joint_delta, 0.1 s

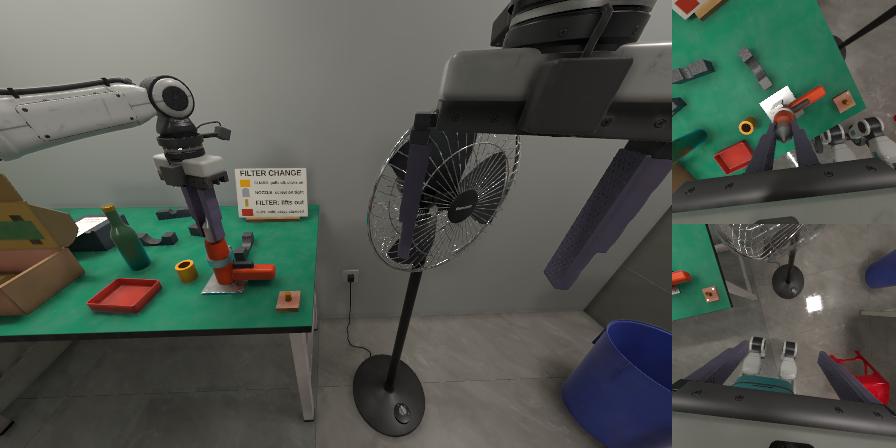R joints 140 18 -101 87 -43 98 -112, 370 -50 278, 0 0 -100, 0 -100 0, 128. L joints -46 120 57 83 110 -99 -164, 466 422 155, 0 0 -100, -6 -100 0, 27. Torso joints 208. Base. Camera 156 29 421, 82 27 -51, 32 -95 0

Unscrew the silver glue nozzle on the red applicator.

L504501494500503502554473 B500500500
